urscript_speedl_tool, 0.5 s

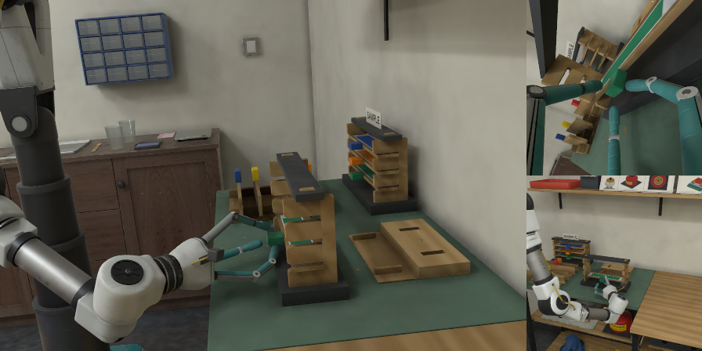R -25 360 877, 73 8 68, -8 100 -3, 36, tips 0 -25 199, 21 12 199, -21 13 199. Base. Camera 1215, -2 26 97, 100 8 0

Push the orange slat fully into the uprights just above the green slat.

speedl(in_tool([-0.150, -0.084, 0.054, -0.40, -0.21, 0.46]), a=5)
rq_move(202)
set_thumb([0.000, 0.000, 0.000])
set_index([0.000, 0.000, 0.000])
set_middle([0.000, 0.000, 0.000])
set_base([0.000, 0.000, 0.000])
